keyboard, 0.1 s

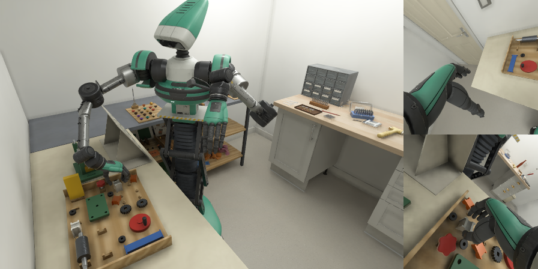R -388 712 837, 0 100 0, 78 0 63, 41, tips 15 19 124, 21 75 126, 4 75 125, -12 75 121, -27 78 109. L 34 397 679, 0 100 0, 19 0 98, 96, tips 15 12 123, 21 -106 124, 4 -106 125, -13 -107 122, -28 -104 102. Base. Camera 1631, 1 48 88, 100 -2 0

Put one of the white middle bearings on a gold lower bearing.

R> f5
